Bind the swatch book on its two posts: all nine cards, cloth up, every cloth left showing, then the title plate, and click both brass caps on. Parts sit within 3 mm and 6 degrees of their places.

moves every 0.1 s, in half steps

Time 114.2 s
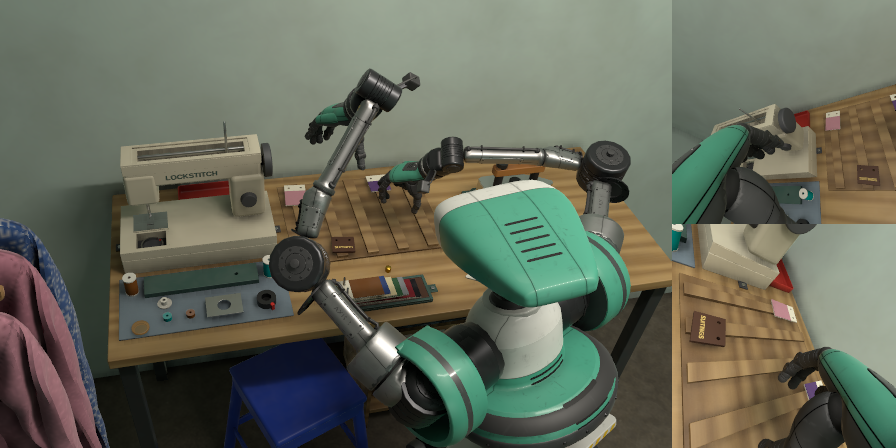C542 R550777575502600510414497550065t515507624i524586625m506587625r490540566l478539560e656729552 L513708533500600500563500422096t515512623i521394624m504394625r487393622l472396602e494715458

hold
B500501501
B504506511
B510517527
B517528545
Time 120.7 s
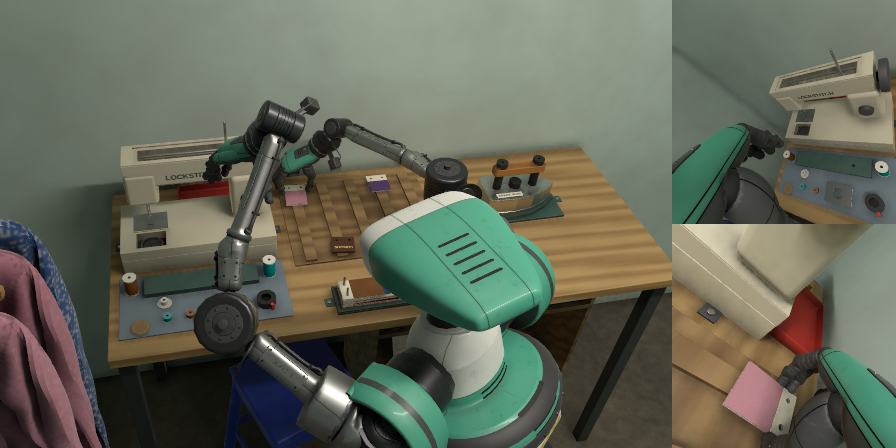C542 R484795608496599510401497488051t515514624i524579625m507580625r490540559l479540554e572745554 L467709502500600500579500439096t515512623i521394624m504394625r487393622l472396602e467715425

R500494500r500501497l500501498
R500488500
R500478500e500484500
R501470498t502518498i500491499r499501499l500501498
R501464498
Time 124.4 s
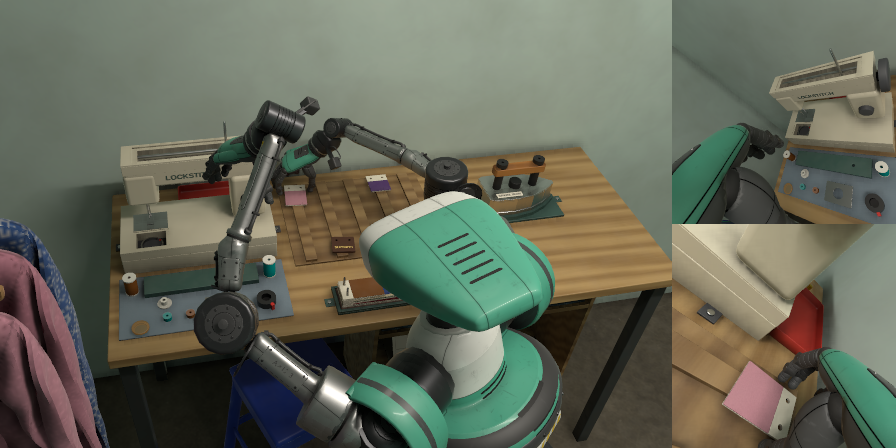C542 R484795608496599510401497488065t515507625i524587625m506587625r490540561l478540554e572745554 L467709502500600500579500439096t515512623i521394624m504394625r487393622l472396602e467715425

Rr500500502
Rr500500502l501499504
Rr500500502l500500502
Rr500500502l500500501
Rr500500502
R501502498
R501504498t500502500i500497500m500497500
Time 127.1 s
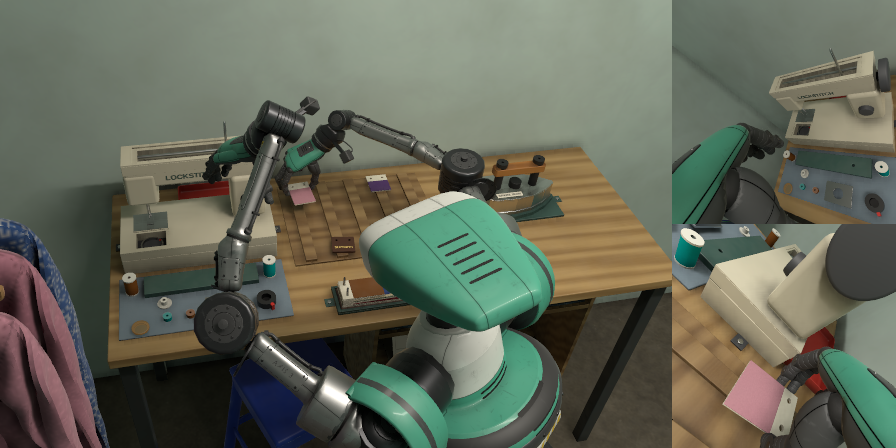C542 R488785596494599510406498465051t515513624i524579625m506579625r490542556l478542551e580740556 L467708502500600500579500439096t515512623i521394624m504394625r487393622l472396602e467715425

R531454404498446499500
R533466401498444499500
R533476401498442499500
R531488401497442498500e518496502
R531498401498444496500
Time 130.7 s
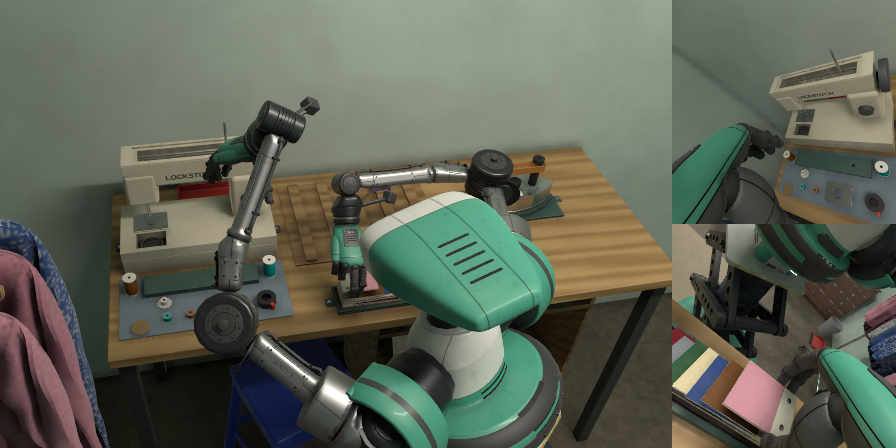C542 R520785515491599496522498402051t515513624i524579625m506579625r490542556l478542551e596741557 L467709502500600500579500439096t515512623i521394624m504394625r487393622l472396602e467715425

hold
R501500498
hold
R500508500501498503500
R500514500
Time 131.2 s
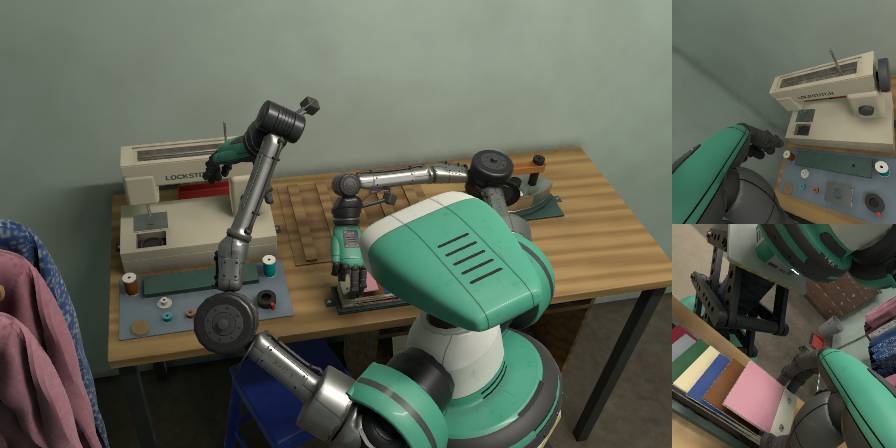C542 R520787515489599496523499403051t515513624i524579625m506579625r490542556l478542551e596741557 L467708502500600500579500439096t515512623i521394624m504394625r487393622l472396602e467715425

R501514498
R501510498
R500508500
R500506500t500513499i499494500m500494499r500501500
R501504498t500504500i500498500m500498500
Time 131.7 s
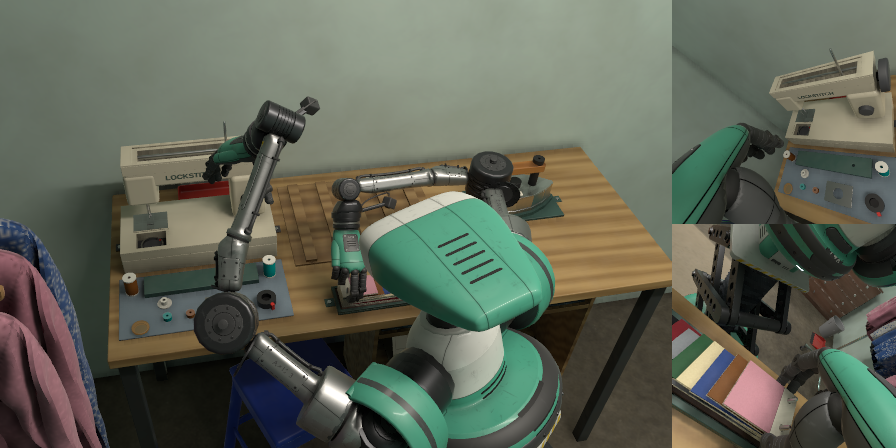C542 R520789515489599496523499403051t515513624i524579625m506579625r490542556l478542551e596742557 L467709502500600500579500439096t515512623i521394624m504394625r487393622l472396602e467715425

R501504498t500499500i500501500m500501500r500499500
Rt500499500r500499500
Rt500499500i500502500m500502500
Rt500498500i500502500m500503500
Rt500495500i500506500m500506500r500500501l500499501
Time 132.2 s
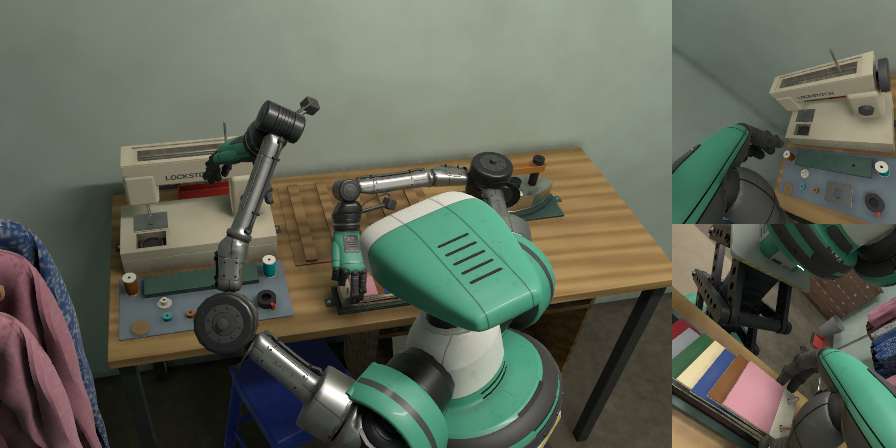C542 R520790515489599496523499403057t515509624i524582625m506582625r490542556l478542551e597742557 L467709502500600500579500439096t515512623i521394624m504394625r487393622l472396602e467715425

Rt500495500i500506500m500506500r500498503
Rt500498500r500499506l500499504
R500498500m500501500l501499503
R500488500t500501500r500500503l501499506
R502474501r500500502
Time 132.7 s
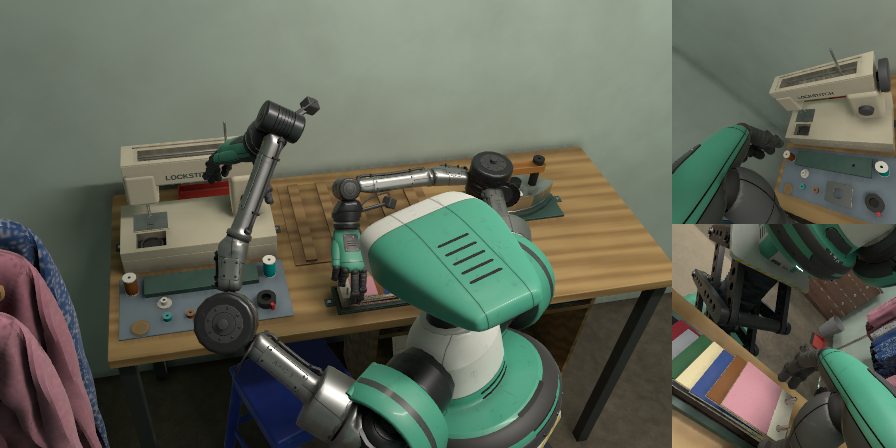C542 R520788515489599496523499403065t515506624i524587625m506587625r490540562l479540557e596742557 L467709502500600500579500439096t515512623i521394624m504394625r487393622l472396602e467715425

R503458511500506500500r500500502l500499504
R504448524501512498500r500500502l500500502
R509452550499522497500r500500502
R515466575498532499500r500500502
R517484579498534499500
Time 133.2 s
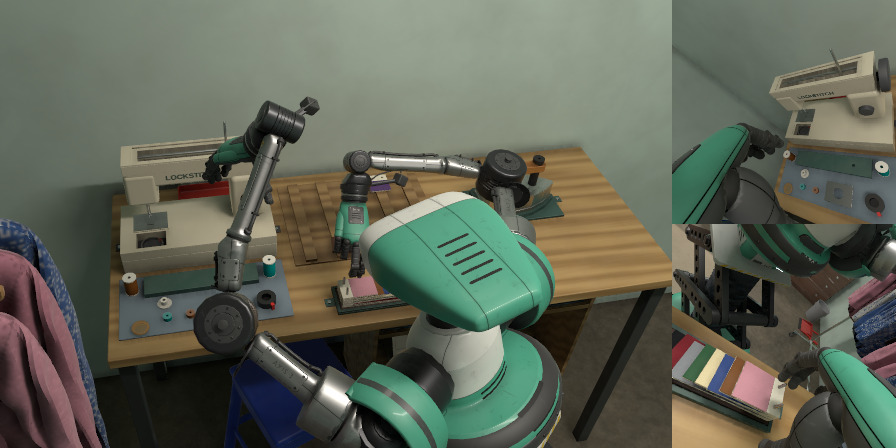C542 R522777527489599497504498400065t515507624i524587625m506587625r490540566l478539559e603740557 L467709502500600500579500439096t515512623i521394624m504394625r487393622l472396602e467715425

R515496571499530497500e539496494
R510502563501528498500
R510502560500526500500
R513504562500526500500
R513504562499528497500
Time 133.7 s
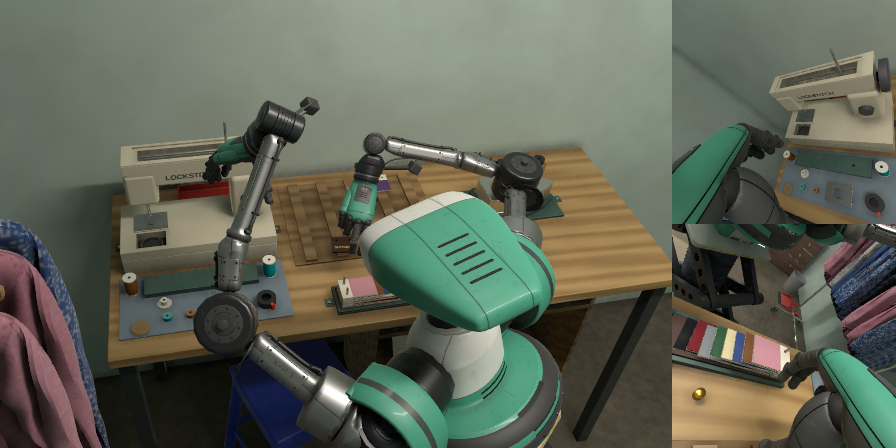C542 R525778544490599499479497402065t515507624i524587625m506587625r490540566l478539559e612741555 L467709502500600500579500439096t515512623i521394624m504394625r487393622l472396602e467715425

R513506562499528497500
R511506561501526498500
R511504561501526498500
R511504561500528500500
R513506562500528500500
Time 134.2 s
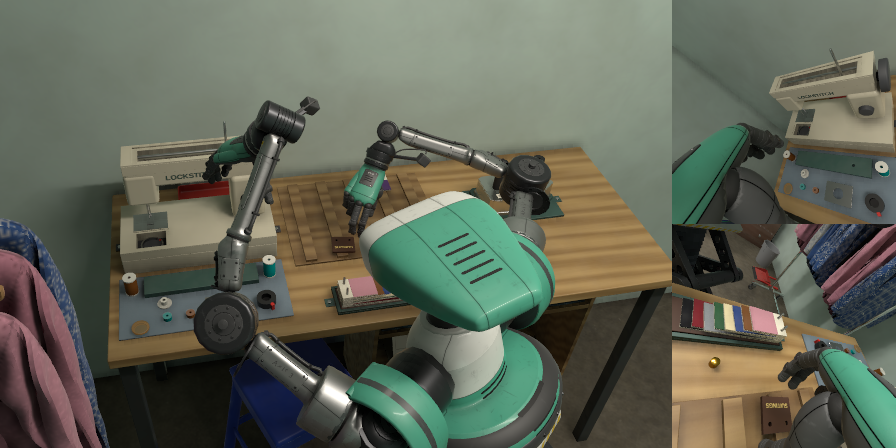C542 R529780561491600500455496411065t515507624i524587625m506587625r490540566l478539559e616742554 L467709502500600500579500439096t515512623i521394624m504394625r487393622l472396602e467715425

R513506562501526498500
R513506562501526498500
R511506561500526500500
R511506561498528499500
R511506561499528497500
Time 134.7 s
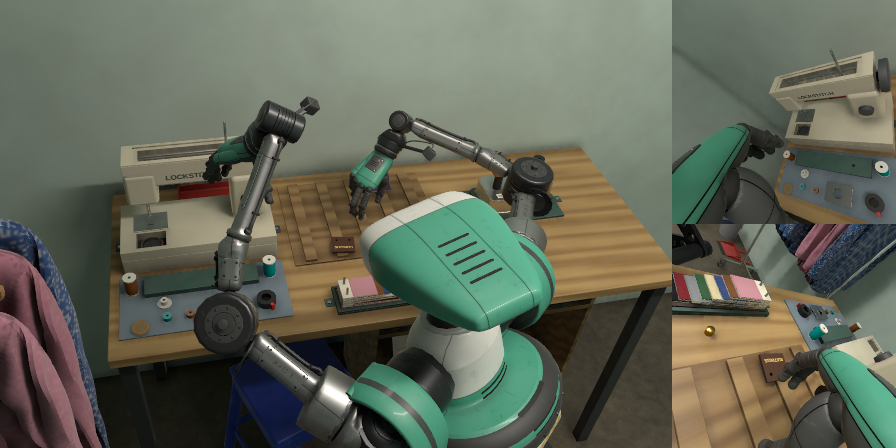C542 R532781578493600501434496425065t515507624i524587625m506587625r490540566l478539559e618742553 L467708502500600500579500439096t515512623i521394624m504394625r487393622l472396602e467715425

R511506561501528498500
R511504561501526498500e497494501
R513504562500526500500e493494503
R513504562500526500500e494496501
R513508562501528498500
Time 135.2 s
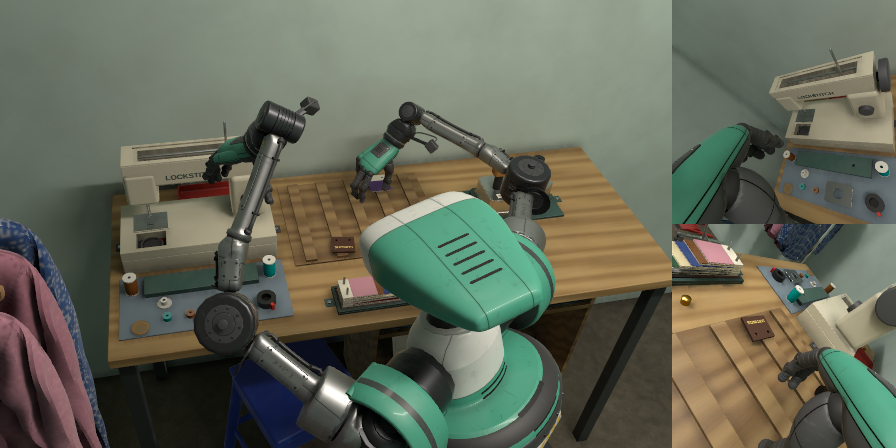C542 R535783594494600502418496443065t515507624i524587625m506587625r490540566l478539559e616742554 L467709502500600500579500439096t515512623i521394624m504394625r487393622l472396602e467715425

R511506561501528498500
R511506561501528498500
R512504564501528498500
R515506578501532498500
R516508588498536499500
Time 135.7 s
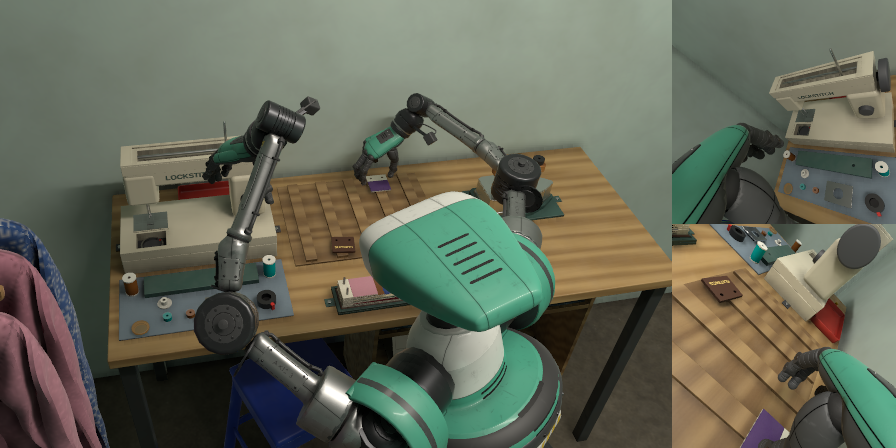C542 R539785613496600503406498467065t515507624i524587625m506587625r490540566l478539559e611742555 L467708502500600500579500439096t515512623i521394624m504394625r487393622l472396602e467715425

R514508572498532499500
R509504546501522498500
R505500522
hold
R500500500
hold
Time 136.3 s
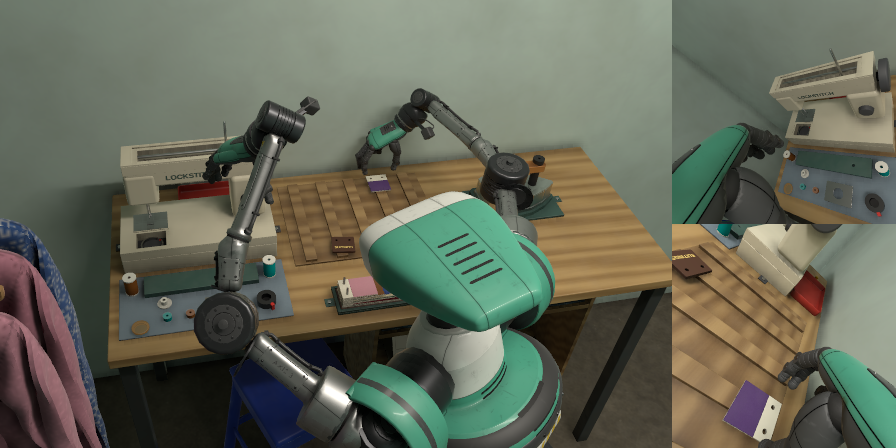C542 R540786621497600503402498480065t515507624i524587625m506587625r490540566l478539559e605742556 L467708502500600500579500439096t515512623i521394624m504394625r487393622l472396602e467715425

R500502500
R500508500
R500518500
R499532502
R499538502500498500500
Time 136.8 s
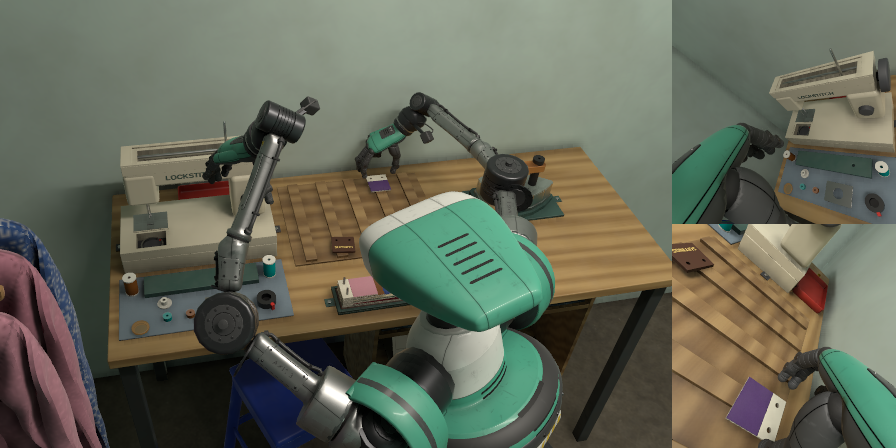C542 R540789622498600503402498480065t515507624i524587625m506587625r490540566l478539559e605744556 L467708502500600500579500439096t515512623i521394624m504394625r487393622l472396602e467715425

R500534500
R500522500
R500512500
R500506500
hold
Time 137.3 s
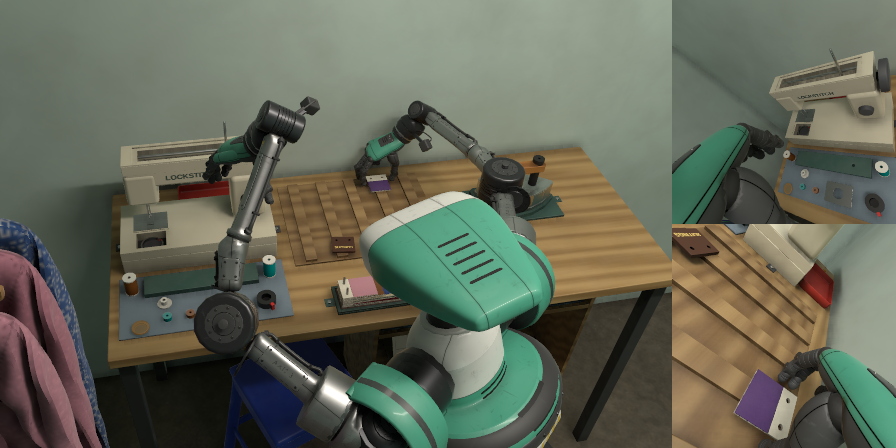C542 R540796622498600503402498479065t515507624i524587625m506587625r490540566l478539559e604746556 L467708502500600500579500439096t515512623i521394624m504394625r487393622l472396602e467715425

hold
Rt500503500i500497500m500497500
Rt500509500i500492500m500492500
Rt500512500i500488500m500488500
Rt500502500i499499500m500499500
Rt500507500i499499500m500498499r500500499l501500499
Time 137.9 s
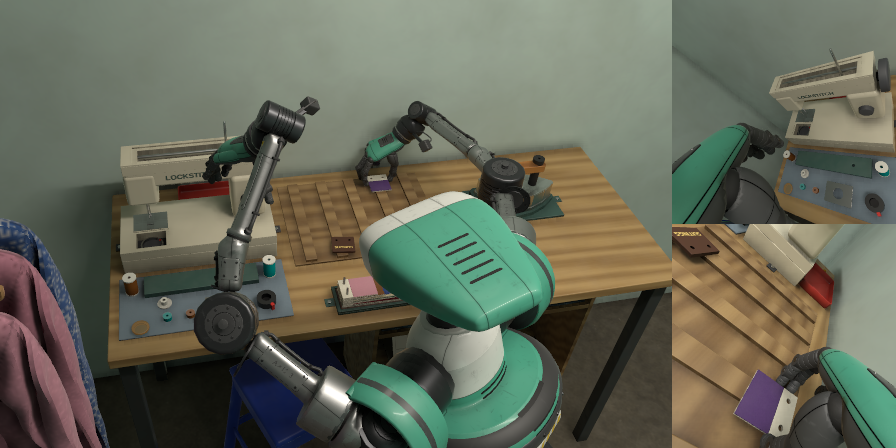C542 R540796622498600503402498479053t515512625i524580626m506579626r490540566l478539559e604746556 L467709502500600500579500439096t515512623i521394624m504394625r487393622l472396602e467715425

Rt501514498i499496499m500496498r500500497l501500497
Rt501516498i500493499m500493498
Rt501516498i500491499m500491498r500500497l501500497
Rr500500497
Rl500500498
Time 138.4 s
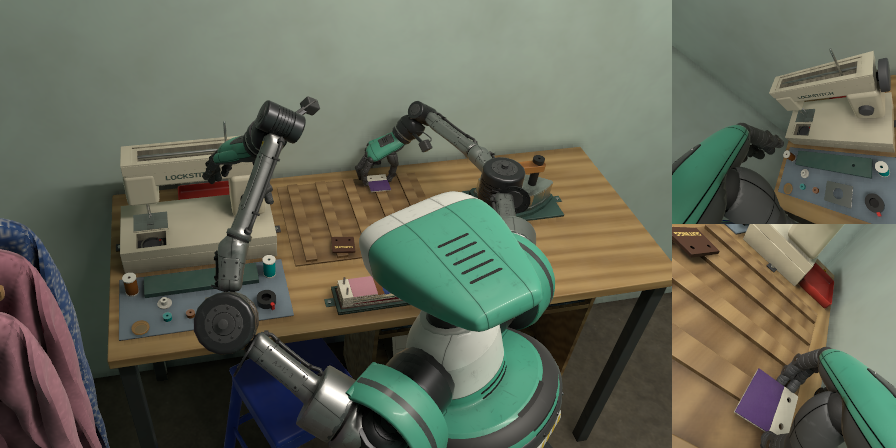C542 R540796622498600503402498479051t515514624i524580625m507580625r490540561l479540555e604746556 L467709502500600500579500439096t515512623i521394624m504394625r487393622l472396602e467715425

Rr500500497l500500498
hold
R499494497r500501497l500501498
R500486496e504488500
R498474485500494500500
R494464468500486500500r500501498l500501498
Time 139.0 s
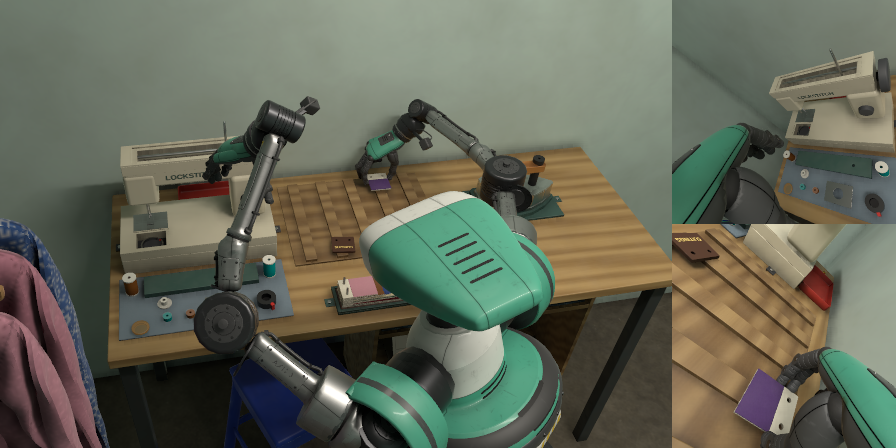C542 R540793621497600503403498478051t515514624i524580625m507580625r490541558l479541553e605744556 L467708503500600500579500439096t515512623i521394624m504394625r487393622l472396602e467715425

R489458442500476500500
R484456424499470502500
R485462425500470500500r499502499
R487472438500474500500
R489478446499476502500
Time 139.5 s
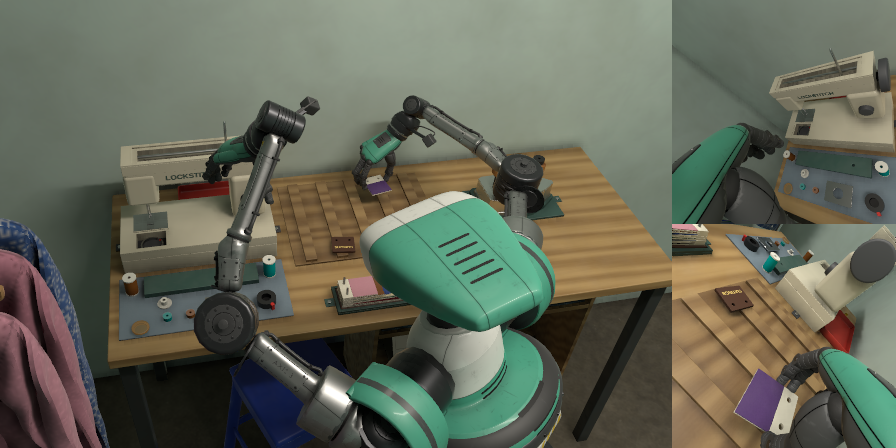C542 R536784604497600503411499455051t515514624i524580625m507580625r490543556l478541551e613742555 L467708502500600500579500439096t515512623i521394624m504394625r487393622l472396602e467715425

R488480443497476501500
R485476422498468499500
R480474400498460499500
R477480389500454500500e508490498
R477490389498454499500
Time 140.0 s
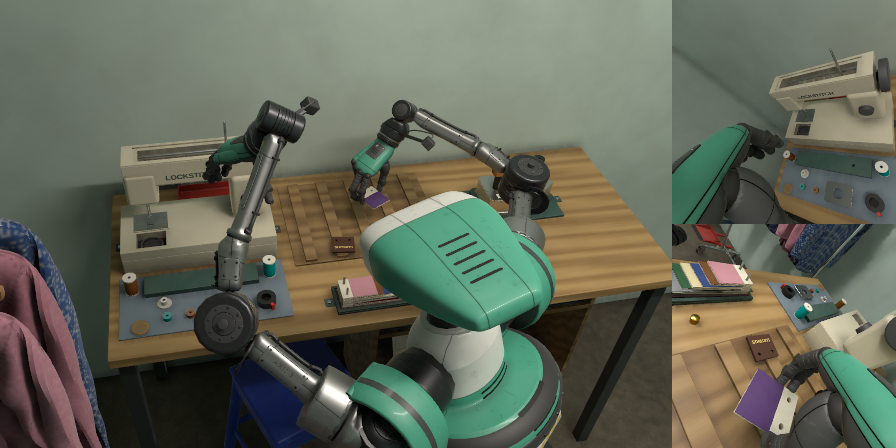C542 R532778582496600502429499430051t515514624i524580625m507580625r490543556l478541551e615741554 L467708502500600500579500439096t515512623i521394624m504394625r487393622l472396602e467715425

R481496408497462501500
R485498429497470501500
R488500440497474501500
R489500442498476499500
R489500442500478500500
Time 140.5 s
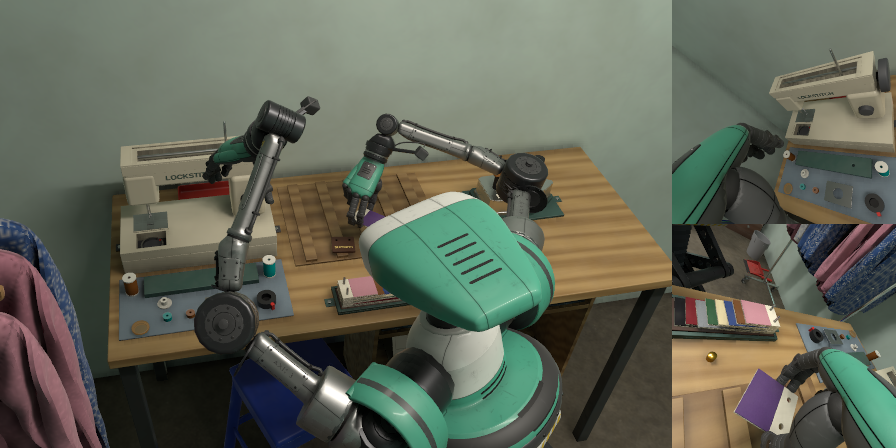C542 R528778563496600500452498412051t515514624i524580625m507580625r490543556l478541551e614741554 L467708502500600500579500439096t515512623i521394624m504394625r487393622l472396602e467715425

R488498443500476500500
R488498443500476500500
R486500442498476499500
R489500442497476501500
R489500442499476502500
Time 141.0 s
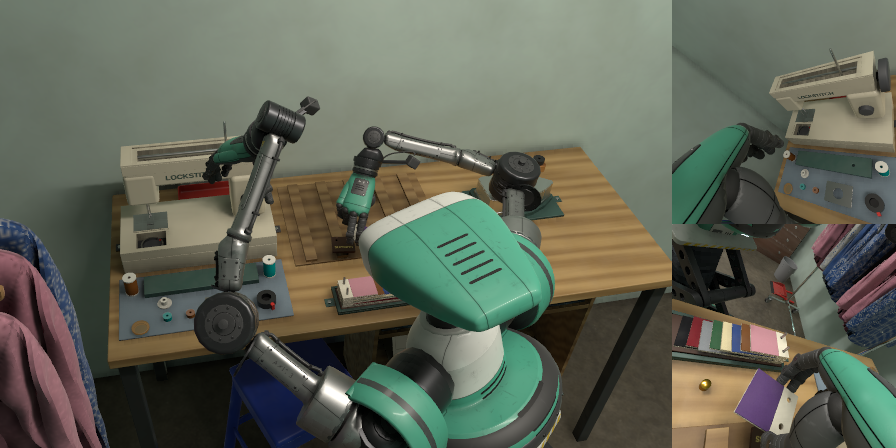C542 R525778547496600499472498404051t515514624i524580625m507580625r490543556l478541551e610741555 L467709502500600500579500439096t515512623i521394624m504394625r487393622l472396602e467715425

R488498443500476500500e479490503
R488498443500476500500
R489498442500476500500
R489502442498478499500
R488500443498478499500
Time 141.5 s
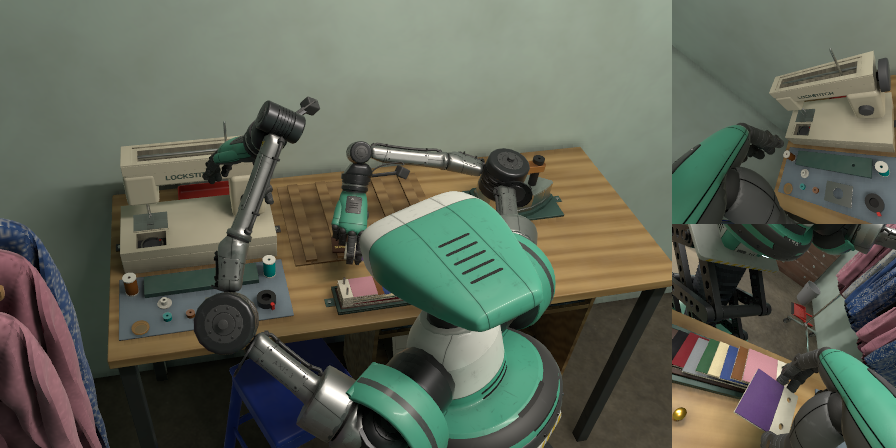C542 R522778534497600499491499400051t515514624i524580625m507580625r490543556l478541551e603739556 L467709502500600500579500439096t515512623i521394624m504394625r487393622l472396602e467715425

R488498440500476500500
R485498429499470502500
R485500422499468502500e443490500
R487500433500474500500e453492499
R491498457500482500500e463496498
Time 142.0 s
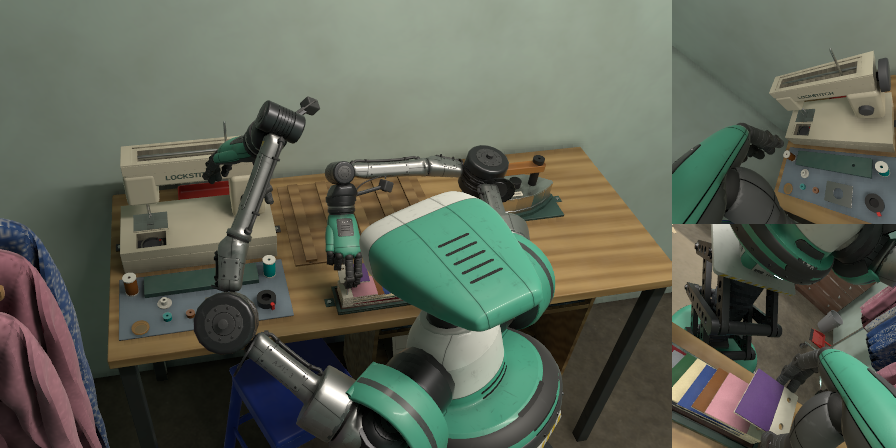C542 R518778516497600498517499401051t515514624i524580625m507580625r490543556l478541551e591738557 L467709502500600500579500439096t515512623i521394624m504394625r487393622l472396602e467715425

R497498479
hold
hold
hold
R505508508
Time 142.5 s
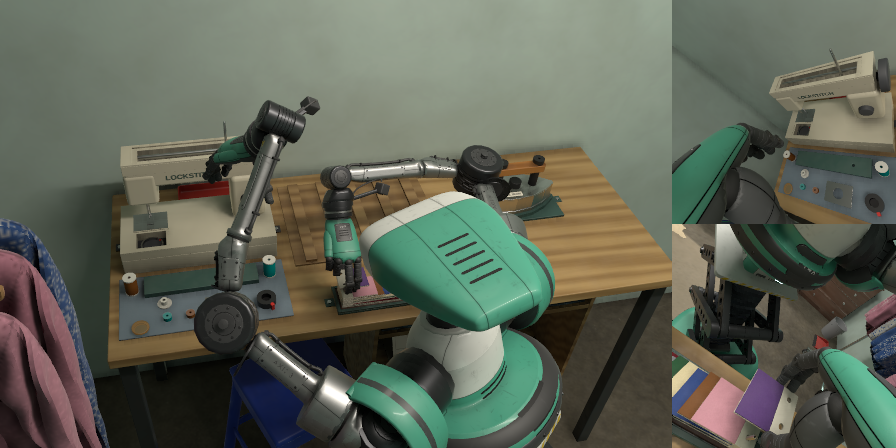C542 R518778512497600498522498402051t515514624i524580625m507580625r490543556l478541551e589738557 L467708502500600500579500439096t515512623i521394624m504394625r487393622l472396602e467715425

R508514514503500499500
R511518516
R509516515504498498500
R506514509
R502510504
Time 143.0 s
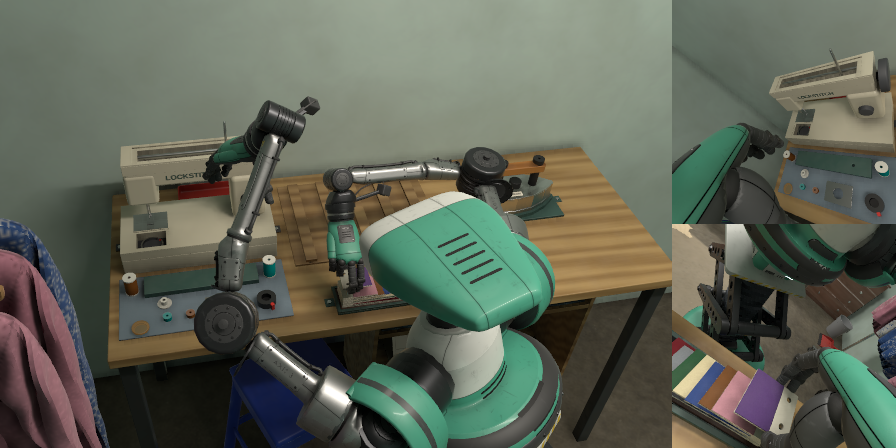C542 R520782516498600500523500403051t515514624i524580625m507580625r490543556l478541551e591740557 L467709502500600500579500439096t515512623i521394624m504394625r487393622l472396602e467715425

R500508500
R500508500
R500508500
R500508500
R500506500
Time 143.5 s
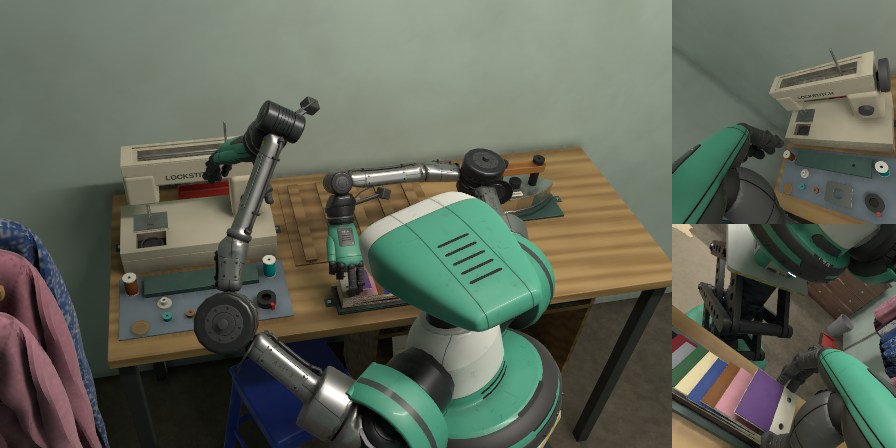C542 R520784516498600500523500403051t515514624i524580625m507580625r490543556l478541551e591741557 L467709502500600500579500439096t515512623i521394624m504394625r487393622l472396602e467715425

R501506498
hold
R500502500
hold
hold
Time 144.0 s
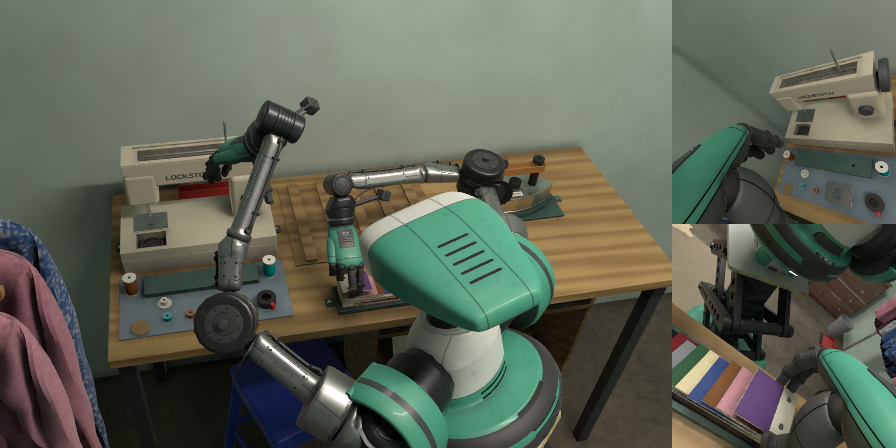C542 R520785516498600500523500403051t515514624i524580625m507580625r490543556l478541551e591741557 L467709502500600500579500439096t515512623i521394624m504394625r487393622l472396602e467715425

R500506500
R500514500
R501514498
R501508498t500513499i499494500m499494500
R500504500t500504500i500498500m500498500
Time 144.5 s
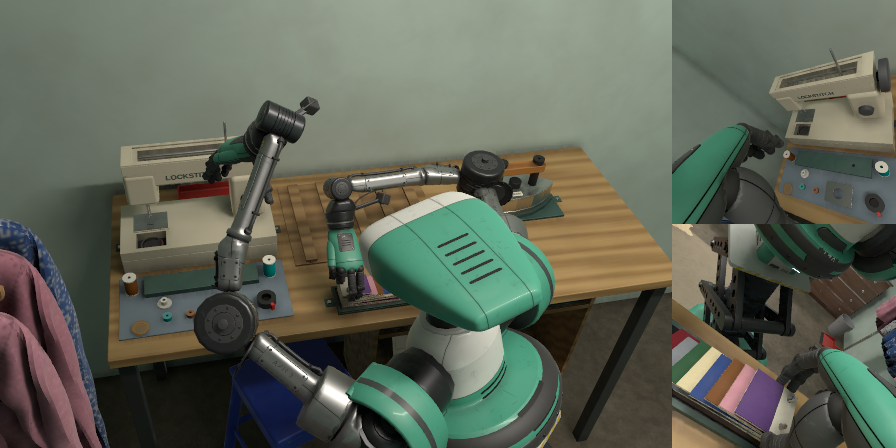C542 R520788516498600500523500403051t515514625i524580625m506580625r490543556l478541551e592742557 L467709502500600500579500439096t515512623i521394624m504394625r487393622l472396602e467715425

R500502500t500499500i500501500m500501500
Rt500499500i500501500
Rt500499500i500502500m500502500
Rt500498500i500502500m500502500
Rt500494500i500505500m500505500r500499501l500499501
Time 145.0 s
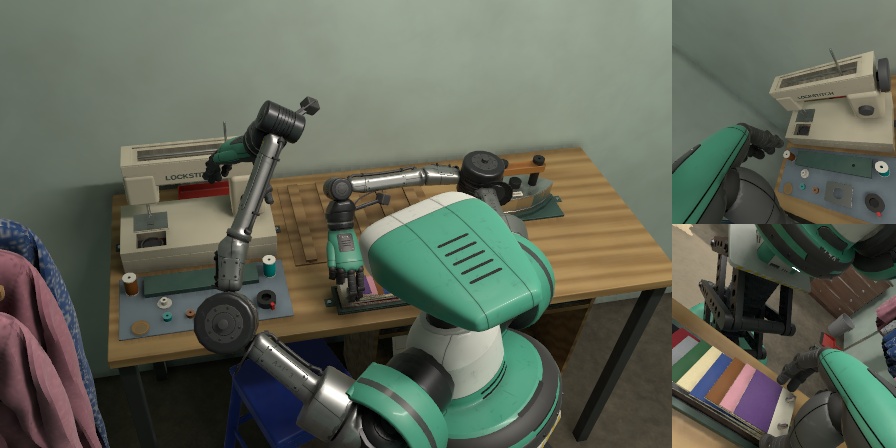C542 R520788516498600500523500403057t515511625i524583625m506583625r490543556l478541551e592742557 L467709502500600500579500439096t515512623i521394624m504394625r487393622l472396602e467715425

Ri500505500m500505500r500499502
Rr500498506l500499504
Rt500500499i500501500m500501500r500499504
R500488500t500501500r500499507l501499506
R500474500500502500500
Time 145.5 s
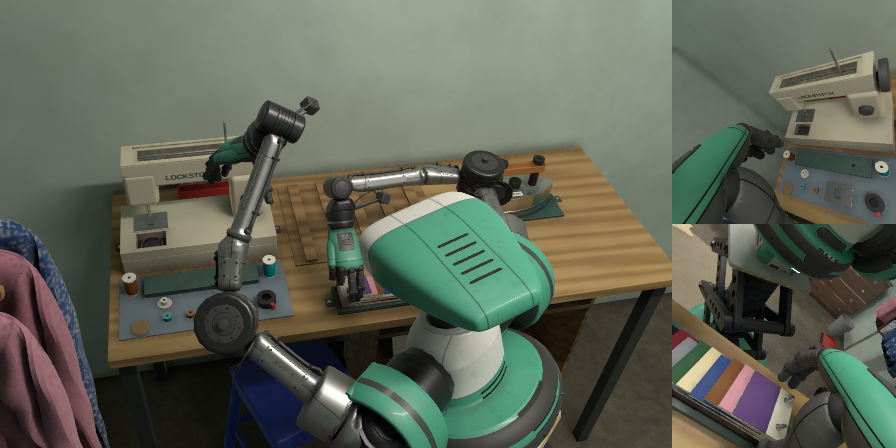C542 R520786516498600500522500403065t515507624i524587625m507587625r490541563l478539557e592742557 L467709502500600500579500439096t515512623i521394624m504394625r487393622l472396602e467715425

R500460504499508502500l501499504e510482499
R500454512499516502500r500500502
R499460525502528501500
R498474534500540500500
R497486543500550500500
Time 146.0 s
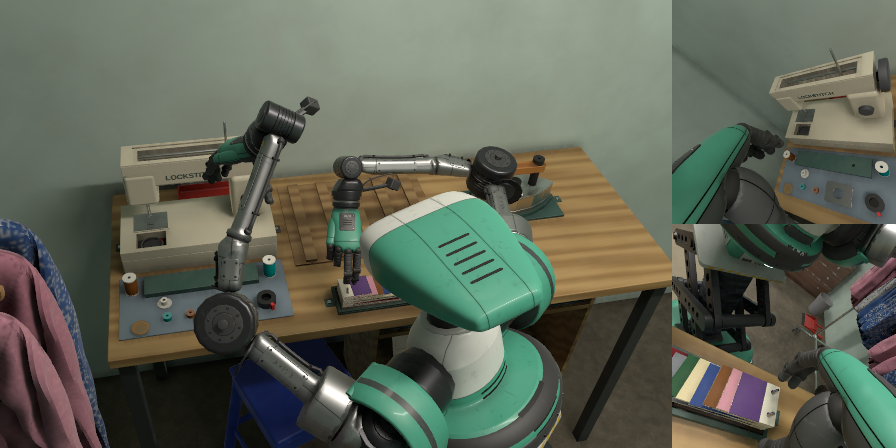C542 R519778520497600500503501400065t515507625i524587625m507587625r490540566l479539559e597739557 L467709502500600500579500439096t515512623i521394624m504394625r487393622l472396602e467715425

R498496548500554500500
R498498548500556500500
R497500547499558502500
R497500547501558503500
R497502550502558501500
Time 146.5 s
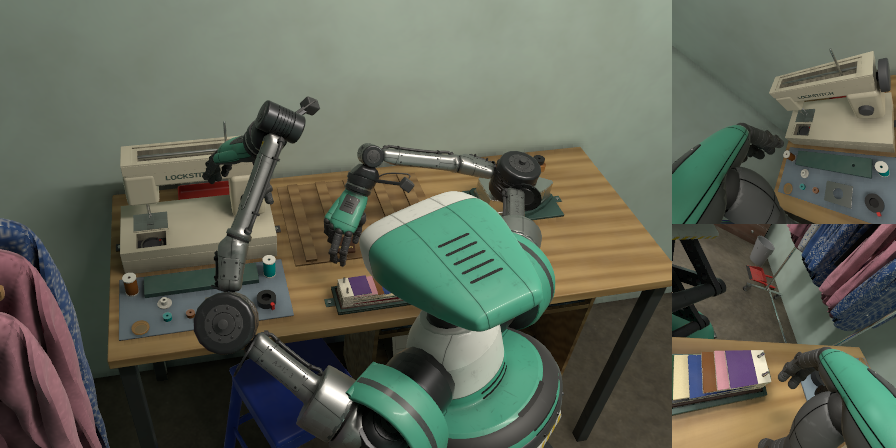C542 R518777533497600501453500412065t515507625i524587625m507587625r490540566l479539560e610740555 L467709502500600500579500439096t515512623i521394624m504394625r487393622l472396602e467715425

R498508548500558500500
R497512547500558500500
R497516547502556501500
R497520550501556503500
R498522548501558503500
